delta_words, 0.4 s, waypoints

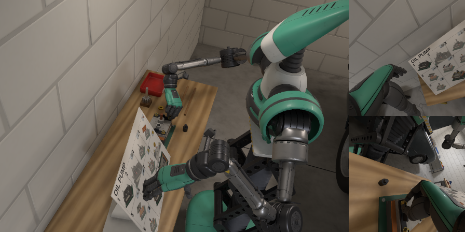R 90 1046 1153, -26 95 -18, 56 0 -83, 0, tips 17 38 123, 16 55 124, 6 44 68, -10 40 60, -21 40 55. L 68 790 554, 0 100 0, 100 0 -9, 96, tips 15 12 123, 21 -106 124, 4 -106 125, -13 -107 122, -28 -104 102. Base. Camera 1132, 7 67 74, 99 -11 0

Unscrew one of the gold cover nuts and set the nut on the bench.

R right 2 down 5 near 1 ccw 9 tipright 1 open 8t498491502i499509502m500500505r500500503l500500502 L right 0 tipaway 0 B500500500
